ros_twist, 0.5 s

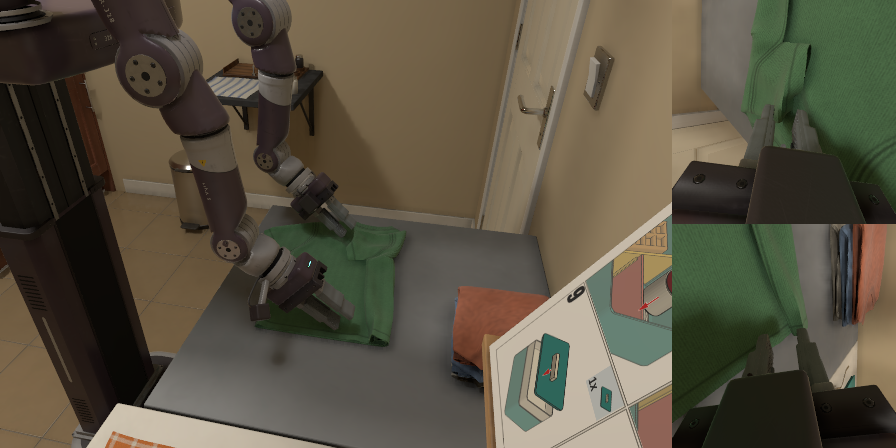R 511 -158 844, 76 5 -65, 65 -3 76, 28. L 472 121 841, 75 -12 -65, -66 -4 -75, 22. Base. Camera 618 -762 1424, -16 83 -54, 98 19 1

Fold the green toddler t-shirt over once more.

right_twist: {linear: {x: -0.054, y: 0.002, z: 0.040}, angular: {x: 0.01, y: 0.17, z: 0.01}}
right_gripper: {position: 0.032}
left_twist: {linear: {x: -0.063, y: 0.003, z: 0.012}, angular: {x: -0.01, y: 0.04, z: 0.00}}
left_gripper: {position: 0.025}
cmd_vel: {linear: {x: 0.000, y: 0.000}, angular: {z: 0.000}}
